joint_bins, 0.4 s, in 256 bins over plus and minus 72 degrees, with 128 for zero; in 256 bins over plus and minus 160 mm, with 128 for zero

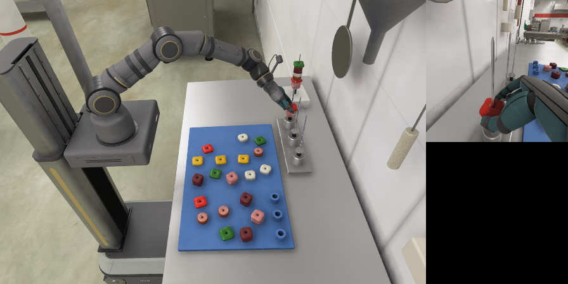R joints -22 56 -3 64 118 -55 -18, 685 76 109, 68 0 -73, -1 -100 0, 21, tips 14 20 105, 12 70 105, 5 37 56. Torso joints 578. Base. Camera 463 -767 794, -6 70 -71, 100 1 -7

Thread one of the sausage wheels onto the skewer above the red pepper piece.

125 116 126 149 124 131 138 117 127 119 128 129 130 128 128 128 131 128 128 128 128
